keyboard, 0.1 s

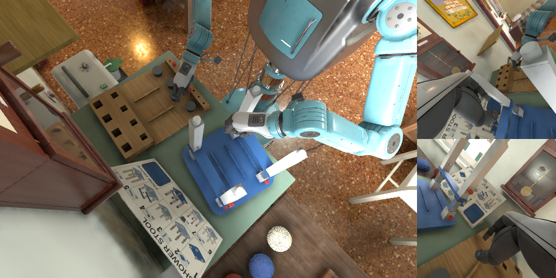R -47 809 443, -13 96 -25, -49 -29 -82, 16, tips 15 25 124, 15 68 125, 6 44 74. L 122 633 236, -16 99 0, 97 16 -17, 16, tips 15 -25 124, 16 -69 126, 6 -44 74. Base. Camera 1732, 7 95 32, 100 -7 0

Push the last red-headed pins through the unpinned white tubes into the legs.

B -8 -26 -1.4
